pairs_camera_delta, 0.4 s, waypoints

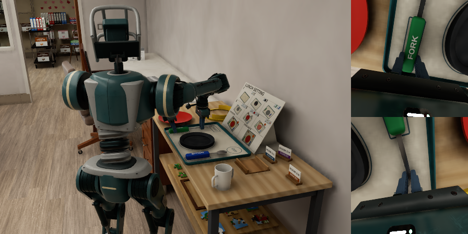R 158 59 1949, 1 93 37, -26 -35 90, 9. L -7 75 1907, 26 88 40, 27 33 -90, 27. Base. Camera 1562, -1 -94 -35

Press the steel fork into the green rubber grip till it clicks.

R: position x=-39 y=+5 z=-11 rotation rx=-0.1 ry=-0.1 rz=+0.0 grip=-9 | L: position x=+0 y=+0 z=+0 rotation rx=+0.0 ry=-0.1 rz=+0.0 grip=-27 | base forward=+0 left=+0 turn_left=+0.0
